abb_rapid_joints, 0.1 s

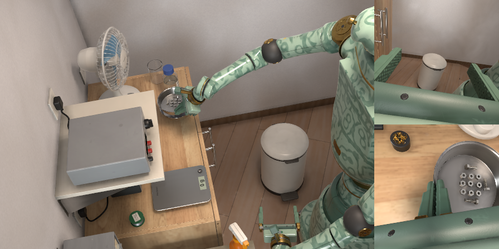R joints 56 37 -58 64 43 -63 -137, 669 -386 101, 62 -26 -74, 2 -94 34, 2. L joints 24 6 -3 41 129 -124 104, 372 89 -7, -20 -97 -10, -98 20 5, 110. Torso joints 387. Camera 633 874 1440, 0 -66 -75, -98 13 -12
T_ROB_R: MoveAbsJ [55.8,36.6,-58.3,63.7,42.6,-63.0,-136.9], vmax, fine, tool0;
T_ROB_R: g_MoveTo 2.3;
T_ROB_L: MoveAbsJ [24.0,6.4,-3.2,40.9,129.1,-124.2,104.4], vmax, fine, tool0;
T_ROB_L: g_MoveTo 110.0;
Set_torso [386.9];

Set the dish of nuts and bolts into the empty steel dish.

T_ROB_R: MoveAbsJ [55.8,37.0,-58.2,61.1,41.9,-60.6,-137.6], vmax, fine, tool0;
T_ROB_R: g_MoveTo 0.0;
T_ROB_L: MoveAbsJ [23.9,6.4,-3.2,40.9,129.1,-124.3,104.4], vmax, fine, tool0;
